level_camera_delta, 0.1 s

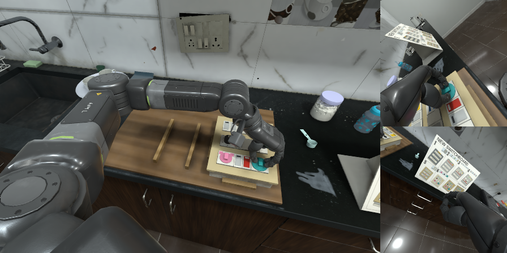R 555 319 -114, 0 100 0, 38 0 92, 0, tips 33 78 95, 28 110 121, 5 40 64, -10 38 59, -22 38 55. L 198 457 303, 2 100 -1, -96 3 26, 17, tips 15 -30 124, 24 -62 126, 7 -62 125, -10 -43 57, -22 -42 51. Base. Head 38 44. Camera 540, -1 72 70, 100 2 0

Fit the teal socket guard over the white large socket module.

R500500500500500500500t500500500i500500500m500500501r500500500l500500500 L499482500500500500527t500516500i500484500m499484500r500502505l500501503 B500500500 E500500
